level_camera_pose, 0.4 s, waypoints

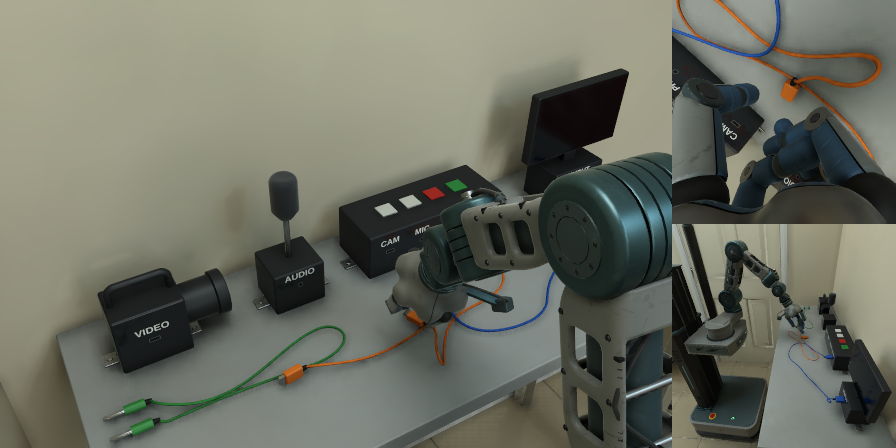R 109 718 755, -11 83 55, -92 13 -38, 28, tips 0 -49 158, -16 0 129, 0 -2 148, 22 0 97. Base. Camera 785, -1 60 80, 100 2 0
R527679439489583555408513462028t500500500i500500500m500500500r500500500 B500500500

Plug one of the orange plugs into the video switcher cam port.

R528678440483584551402491483025i498500499m500497498r501500502
